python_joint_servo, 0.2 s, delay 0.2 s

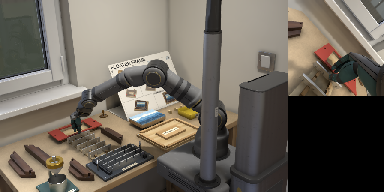R joints -43 46 -10 75 -32 31 61, 572 310 55, 5 0 -100, 100 1 5, 12, tips 13 27 105, 18 52 105, 4 52 106. Torso joints 523. Base. Camera -700 928 749, 73 -58 -36, -63 -77 -4
arm.servo_j([-0.757, 0.796, -0.180, 1.308, -0.557, 0.540, 1.063])
arm.gripper.move(0.012)
arm.move_thumb(0.013, 0.027, 0.105)
arm.move_index(0.018, 0.052, 0.105)
arm.move_middle(0.004, 0.052, 0.106)
torso.move(0.523)
base.move(0.000, 0.000, 0.000)

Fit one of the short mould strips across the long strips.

arm.servo_j([-0.769, 0.829, -0.198, 1.315, -0.567, 0.506, 1.094])
